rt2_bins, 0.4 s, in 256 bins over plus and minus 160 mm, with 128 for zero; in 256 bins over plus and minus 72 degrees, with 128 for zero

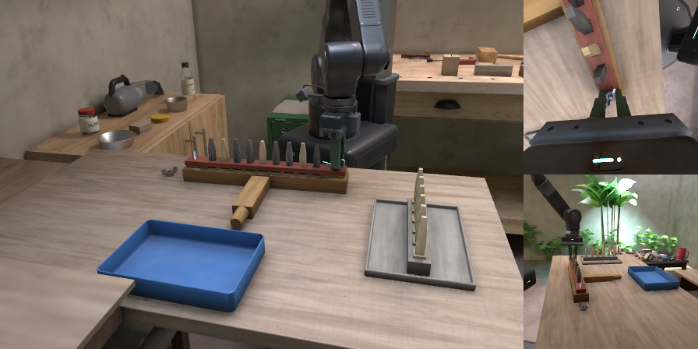R 351 199 70, 0 0 -100, -98 -22 0, 17. Base. Camera 1161 692 469, -68 -61 -41, -65 76 -4

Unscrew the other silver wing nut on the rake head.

0 129 128 128 128 128 217 255 128 128 128
